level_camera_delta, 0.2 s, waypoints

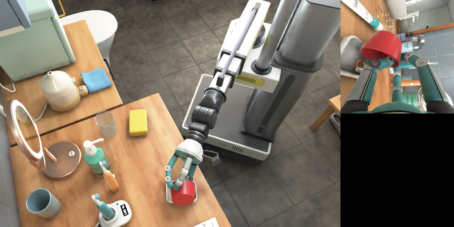R 13 815 248, -41 12 -91, -66 -72 20, 6, tips 0 -6 145, 12 6 147, -12 6 147. Camera 901, 0 85 53, 100 0 0

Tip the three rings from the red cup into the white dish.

R496502505490503476494t500510494i495493496m505493497
